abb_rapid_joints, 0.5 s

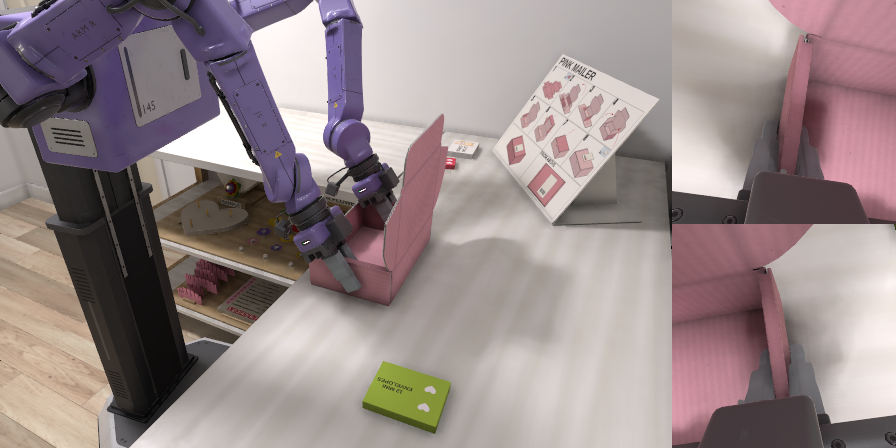R joints 124 -6 22 111 -117 -37 152, 522 -105 832, 56 -6 -82, -11 -99 0, 13. L joints 115 14 29 107 -125 -39 128, 547 119 823, 56 -6 -83, -11 -99 0, 13. Torso joints 755. Base. Camera 737 -750 1336, -31 81 -50, 94 34 -3
T_ROB_R: MoveAbsJ [124.4,-6.4,21.9,110.7,-116.7,-37.1,151.8], vmax, fine, tool0;
T_ROB_R: g_MoveTo 12.8;
T_ROB_L: MoveAbsJ [115.4,13.9,28.8,107.5,-125.1,-39.2,127.6], vmax, fine, tool0;
T_ROB_L: g_MoveTo 13.1;
Set_torso [754.6];
Set_base [0.0,0.0,0.0];

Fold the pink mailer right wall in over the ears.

T_ROB_R: MoveAbsJ [121.4,-7.2,15.6,98.7,-114.4,-25.4,139.7], vmax, fine, tool0;
T_ROB_R: g_MoveTo 9.9;
T_ROB_L: MoveAbsJ [112.1,6.9,27.5,92.4,-116.0,-30.8,117.0], vmax, fine, tool0;
T_ROB_L: g_MoveTo 10.1;
